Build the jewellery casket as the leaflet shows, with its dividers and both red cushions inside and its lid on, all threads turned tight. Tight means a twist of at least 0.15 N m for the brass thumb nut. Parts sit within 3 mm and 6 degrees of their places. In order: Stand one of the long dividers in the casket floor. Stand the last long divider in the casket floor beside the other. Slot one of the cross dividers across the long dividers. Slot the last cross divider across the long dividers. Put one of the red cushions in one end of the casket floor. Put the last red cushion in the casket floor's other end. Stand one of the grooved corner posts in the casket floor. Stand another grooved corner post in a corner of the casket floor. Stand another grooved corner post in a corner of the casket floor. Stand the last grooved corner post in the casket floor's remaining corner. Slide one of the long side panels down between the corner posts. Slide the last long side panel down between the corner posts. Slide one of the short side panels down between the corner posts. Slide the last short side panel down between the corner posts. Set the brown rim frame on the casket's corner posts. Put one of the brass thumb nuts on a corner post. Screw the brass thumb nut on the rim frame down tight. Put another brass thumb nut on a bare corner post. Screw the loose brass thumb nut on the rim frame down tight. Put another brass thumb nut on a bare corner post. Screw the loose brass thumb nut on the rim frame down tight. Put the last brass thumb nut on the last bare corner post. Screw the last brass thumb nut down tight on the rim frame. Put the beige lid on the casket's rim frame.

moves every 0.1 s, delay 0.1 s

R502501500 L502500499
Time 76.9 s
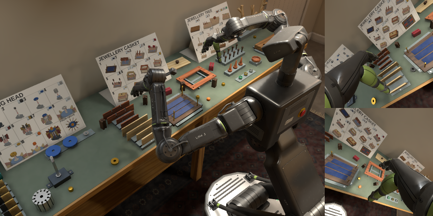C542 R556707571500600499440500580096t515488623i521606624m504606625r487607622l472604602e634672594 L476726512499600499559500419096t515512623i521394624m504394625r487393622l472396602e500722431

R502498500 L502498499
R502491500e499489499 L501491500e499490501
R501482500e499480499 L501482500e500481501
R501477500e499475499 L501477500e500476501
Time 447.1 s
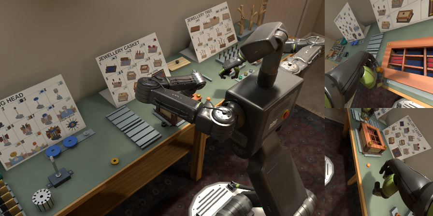C542 R586754585500600500400500497016t517525607i517569608m507543574r490540566l478539560e683697572 L508759532499600500599501486008t517470607i518439608m506455563r490457556l478458551e479690481

L499501498
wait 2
L500500498
Lt499498498i501508496
hold
L500502497
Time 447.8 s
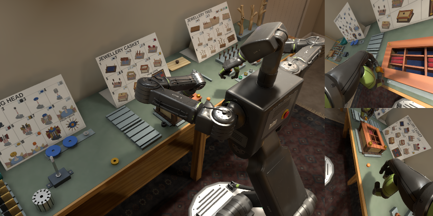C542 R586754585500600500400500497016t517525607i517569608m507543574r490540566l478539560e683697572 L508759532499600500599501486008t517470607i518439608m506455563r490457556l478458551e479690481

L500504496500500501500
L500506497
L501506498
L500506499
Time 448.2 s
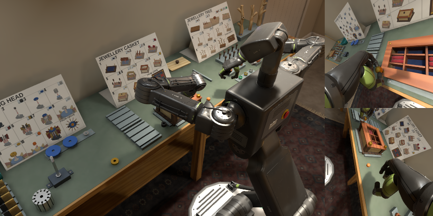C542 R586754585500600500400500497016t517525607i517569608m507543574r490540566l478539560e683697572 L508761531498600499599502486008t517470607i518439608m506455563r490457556l478458551e479691481

L500506499
L500506498
L500506498
L500506499
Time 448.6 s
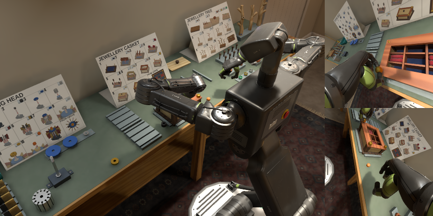C542 R586754585500600500400500497016t517525607i517569608m507543574r490540566l478539560e683697572 L508763531498600499599502486008t517470607i518439608m506455563r490457556l478458551e479693481

L500506499
L500505499
L500504498
L500501499t500497498i502508495
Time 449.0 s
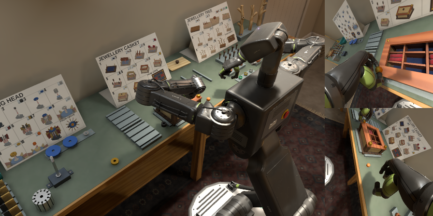C542 R586754585500600500400500497016t517525607i517569608m507543574r490540566l478539560e683697572 L508764531498600500599502486008t517470606i518439608m506455563r490457556l478458551e479694482

hold
hold
hold
L500500499
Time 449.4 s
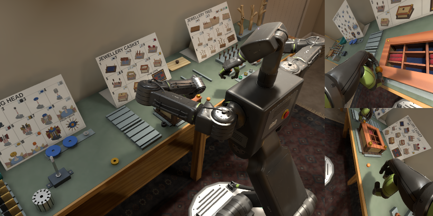C542 R585754585500600500400500497016t517525607i517569608m507543574r490540566l478539560e683697572 L508764531498600499599502486008t517470606i519439608m506455563r490457556l478458551e479694482

hold
L500500499500501500500t500496498i502510495
L500500499500511500500t500495497i502511494
L500501499500524500500
L499501500500538500500e487486473
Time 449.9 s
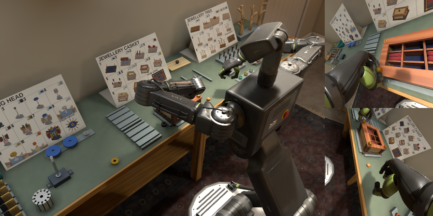C542 R585754585500600500400500497016t517525607i517569608m507543574r490540566l478539560e683697572 L508764531498600499595502470008t517470607i519439608m506455563r490457556l478458551e478692478

L499500500500549499500
L500500500500553499500e483484453
L500501499500554500500
L501500499499555500500e491482458
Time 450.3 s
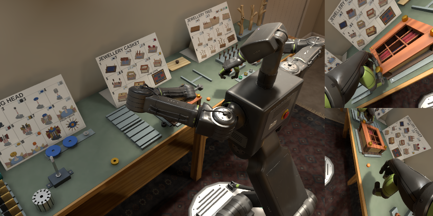C542 R585754585500600500400500497016t517525607i517569608m507543574r490540566l478539560e683697572 L507765532497600499539500408008t517470607i519439608m506455563r490457556l478458551e471686460

L502501499499552499500
L501500499500538499500e501478485
L501500498501522499500
L501500498500514499500
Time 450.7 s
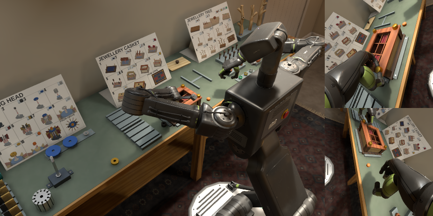C542 R586754585500600500400500497016t517525607i517569608m507543574r490540566l478539560e683697572 L507765533497600500490499401008t517469607i519438608m506455563r490457556l478458551e471679453

L501500498500512499500
L501500498500511500500
L501500498499511500500
L502501498499511499500e513472517
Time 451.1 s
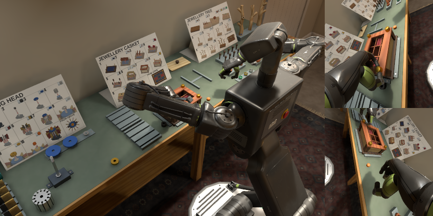C542 R585754585500600500400500497016t517525607i517569608m507543574r490540566l478539560e683697572 L507765533497600500474499403007t517469607i519438608m506455563r490457556l478458551e473673455

L501501497499511500500e514472517
L501500498500511500500e511481513
L500501499500511501500
L500501499500512500500e492514491
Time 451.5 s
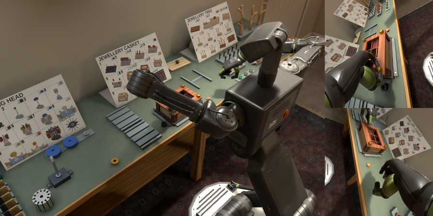C542 R586754585500600500400500497016t517525607i517569608m507543574r490540566l478539560e683697572 L508765533497600500456498410008t517469607i519438608m506455563r490457556l478458551e476666460

L500500498500513500500
L500501498500514500500
L500501498499514500500e489533487
L500500498499514500500
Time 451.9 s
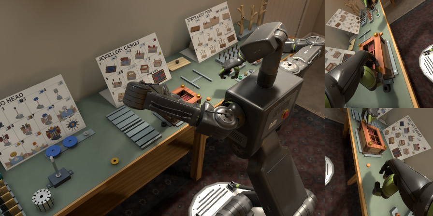C542 R585754585500600500400500497016t517525607i517569608m507543574r490540566l478539560e683697572 L508765533498600499439498421008t517469607i519438608m506455563r490457556l478458551e471679454

L500500498500514500500
L500501498500514500500
L500501498500525500500t501495497
L500501498499540500500
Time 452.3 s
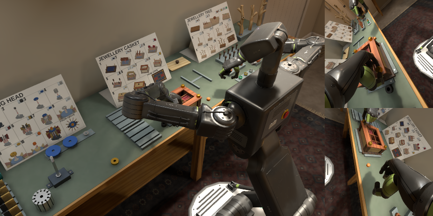C542 R586754585500600500400500497016t517525607i517569608m507543574r490540566l478539560e683697572 L508765533498600500417498445008t517469607i519438608m506455563r490457556l478458551e469688454

L501501499499549500500e506520532
L502501499499553500500
L501501498499555500500e515507544
L501501498499555500500
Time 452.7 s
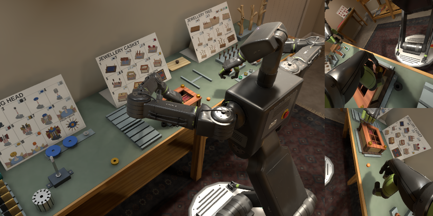C542 R585754585500600500400500497016t517525607i517569608m507543574r490540566l478539560e683697572 L508764533498600500401498510008t517469607i519439608m506455563r490457556l478458551e473696469

L501501497499555501500e521501543
L501501497499554500500e523496540
L500501497499548500500
L500501498499538501500
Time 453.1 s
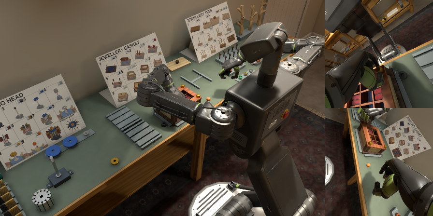C542 R586754585500600500400500497016t517525607i517569608m507543574r490540566l478539560e683697572 L509764532499600499436499577008t518470607i519439608m506455563r490457556l478458551e482696485

L499501498500524501500
L499501498500510500500
hold
hold
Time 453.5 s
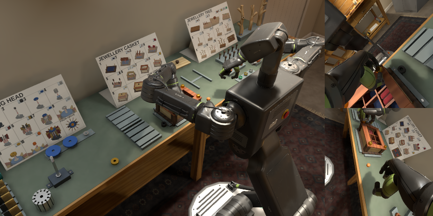C542 R586754585500600500400500497016t517525607i517569608m507543574r490540566l478539560e683697572 L509764532498600499454500589008t517470607i519439608m506455563r490457556l478458551e484696489

Lt501496498i501508496
L499501499500497501500t500499499i500502499
L499501499501487501500t500501500i500499500e496497494
L499501499501475500500t500504500i500497500
L500501499501462500500t500505501i500496500e484500479
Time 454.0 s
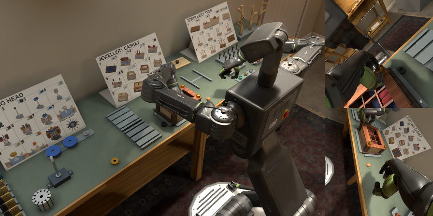C542 R586754585500600500400500497016t517525607i517569608m507543574r490540566l478539560e683697572 L509765532497600499443499582009t517470607i519437608m506455563r490457556l478458551e482696486

L500501500501453500500
L499500500502449500500t500500499i499498500m500501503r500501502l500501502e479497464
L499501499502448500500t500499499m500501507r500501504l500501503
Re500500500 L499500499502448500500m500502507l501502506e482492457
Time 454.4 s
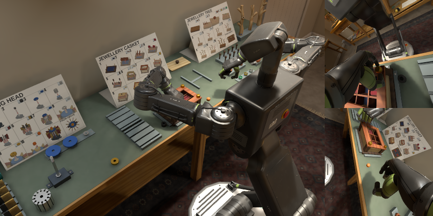C542 R585754585500600500400500497016t517525607i517569608m507543574r490540566l478539560e683696572 L508765533497600499402497517014t517474607i518434608m506456566r490458558l478459552e474696471

L500500499502448499500i499499500m500500506r500501506l500501504
L499499499502448499500m500500505r500501505l500500503e489483459
L499500499502450500500i499500500r500501505l500500502
L500500499502459500500r500500502
